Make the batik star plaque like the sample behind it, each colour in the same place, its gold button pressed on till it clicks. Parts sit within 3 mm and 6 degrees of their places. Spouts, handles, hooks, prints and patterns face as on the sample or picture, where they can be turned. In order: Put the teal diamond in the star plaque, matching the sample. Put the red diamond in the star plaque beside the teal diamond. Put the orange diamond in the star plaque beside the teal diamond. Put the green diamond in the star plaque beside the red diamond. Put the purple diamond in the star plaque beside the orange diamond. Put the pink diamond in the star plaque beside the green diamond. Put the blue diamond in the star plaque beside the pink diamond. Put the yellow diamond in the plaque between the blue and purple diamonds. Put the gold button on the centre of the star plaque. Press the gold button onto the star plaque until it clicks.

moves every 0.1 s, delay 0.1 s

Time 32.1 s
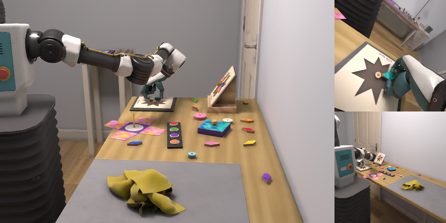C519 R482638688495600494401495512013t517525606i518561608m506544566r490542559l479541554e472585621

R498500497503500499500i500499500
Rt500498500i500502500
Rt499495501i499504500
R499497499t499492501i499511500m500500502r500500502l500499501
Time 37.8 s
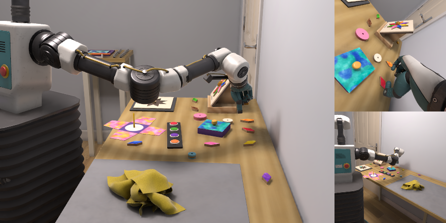C519 R570622595521598496520500598022t516522607i517573608m506544574r490540566l479539559e481580549

R519515494498513496500
R512516496499509497500
R505515498
R500511498
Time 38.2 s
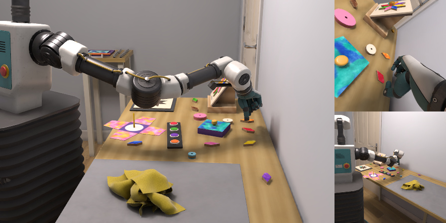C519 R577629593524597491535500594022t516522607i517573608m506544574r490540566l479539559e482586555

R498506499
R498501500
hold
hold
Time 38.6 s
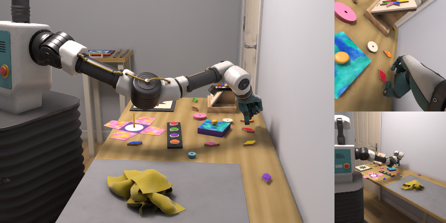C519 R578632593524597491535500594022t516522607i517573608m506544574r490540566l479539559e481588556

hold
R498511500499501500500
R497523500
R497525501
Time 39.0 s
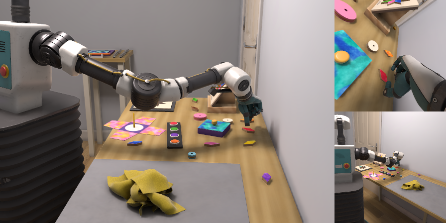C519 R578635593524597490536500593022t516522607i517573608m506544574r490540566l479539559e481588557

R498517499500500499500
R498508499
R497503499
R497500500
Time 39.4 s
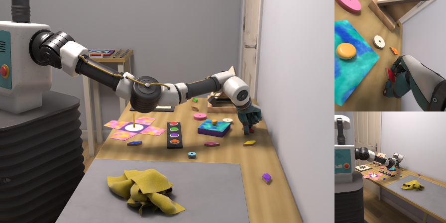C519 R578642593524597491536500593022t516522607i517573608m506544574r490540566l479539559e481592559

hold
hold
Rt501505500i500495500
hold
hold
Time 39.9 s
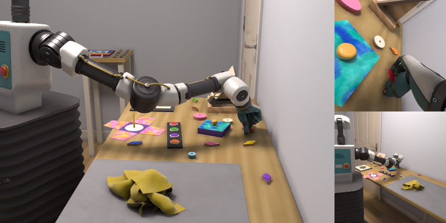C519 R578642593525596491536500593018t517524607i517571607m506544574r490540566l479539559e481592559

Ri500496501
Rt500501500i500496501
Rt500497500i501496501
Ri501495501
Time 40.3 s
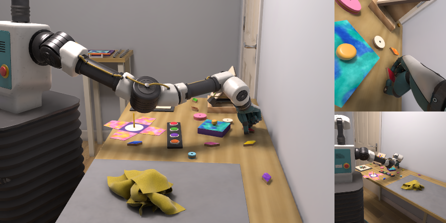C519 R577642593525596491536500593013t517527607i517566608m506544574r490540566l479539559e481592559

Ri501495500
Rt500498500i500495500
Ri500495500
Rt500502499i500499500
